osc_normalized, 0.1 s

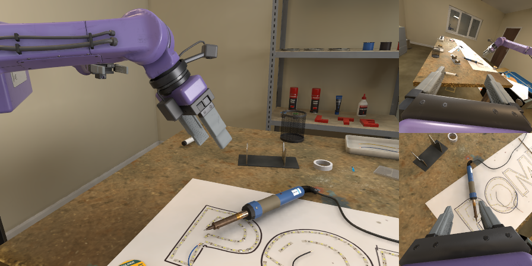R 542 -596 171, 52 -5 -86, 25 -95 20, 60. L 430 95 240, 48 -87 -7, -87 -49 9, 94. Camera 348 -1056 351, 33 89 -32, 93 -36 -2

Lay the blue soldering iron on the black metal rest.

[0.077, -0.040, -0.098, 0.010, 0.028, -0.024, -0.28, 0.000, 0.000, 0.000, 0.000, 0.000, 0.000, -1.00]
